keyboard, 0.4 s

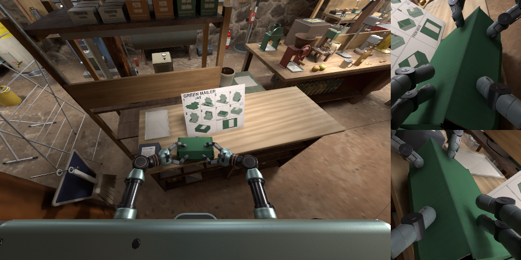R 58 652 341, -82 33 47, 25 -52 81, 41, tips 0 -30 146, 12 28 147, -12 29 146. L -60 653 341, 82 33 47, 26 52 -81, 42, tips 0 30 145, 12 -29 147, -12 -29 147. Base. Head 0 53. Camera 1619, 0 80 60, 100 0 0

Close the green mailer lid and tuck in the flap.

R> f1 w1 z6 thumb 0 0 -1 L> z5
